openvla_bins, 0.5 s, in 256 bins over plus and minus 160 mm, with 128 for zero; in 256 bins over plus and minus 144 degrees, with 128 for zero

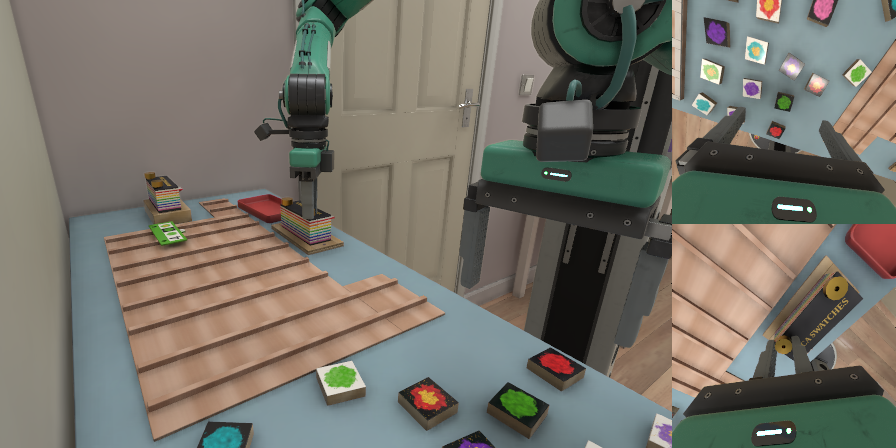R -50 -27 748, -1 94 34, 14 -33 93, 23. L 169 60 323, 0 94 35, -71 -24 66, 110. Base. Camera 304, 0 -94 -34

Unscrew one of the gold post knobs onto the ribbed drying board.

128 128 128 129 85 112 47 128 128 128 128 128 128 255 128 128 128
